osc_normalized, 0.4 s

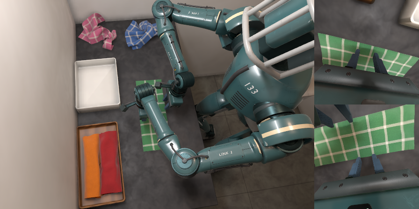R 337 -80 46, 26 0 -97, 0 -100 1, 32. L 449 -38 50, 1 1 -100, 0 -100 -1, 40. Camera 511 372 1063, -12 -40 -91, -99 15 6

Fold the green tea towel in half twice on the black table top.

[-0.004, 0.079, -0.045, 0.010, -0.048, -0.009, 0.36, 0.036, -0.095, -0.066, 0.001, 0.000, -0.010, 0.22]
